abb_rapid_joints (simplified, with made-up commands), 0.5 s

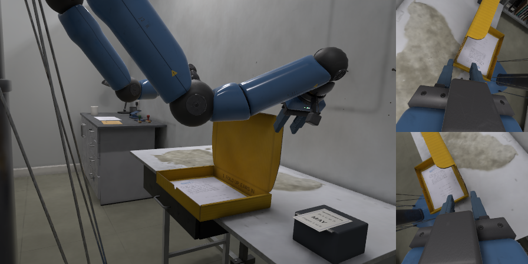R joints 19 30 84 47 -111 -70, 607 -233 984, 16 66 -73, 95 -31 -7, 40. L joints 16 33 79 47 -112 -71, 613 217 984, 8 -68 -73, -96 -24 12, 40. Torso joints 684. Base. Camera -4 -827 1087, 48 86 -15, 88 -48 4
T_ROB_R: MoveAbsJ [18.6,29.8,84.4,46.6,-110.6,-70.2], v10, fine, tool0;
T_ROB_R: g_MoveTo 40.0;
T_ROB_L: MoveAbsJ [16.5,33.0,78.8,46.7,-112.4,-71.1], v10, fine, tool0;
T_ROB_L: g_MoveTo 40.4;
Set_torso [684.0];
Set_base [0.0,0.0,0.0];

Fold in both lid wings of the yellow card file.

T_ROB_R: MoveAbsJ [18.1,35.1,77.6,48.1,-113.2,-79.7], v60, fine, tool0;
T_ROB_L: MoveAbsJ [16.5,36.2,75.9,47.5,-112.7,-80.0], v50, fine, tool0;
Set_base [-0.1,-0.1,0.0];
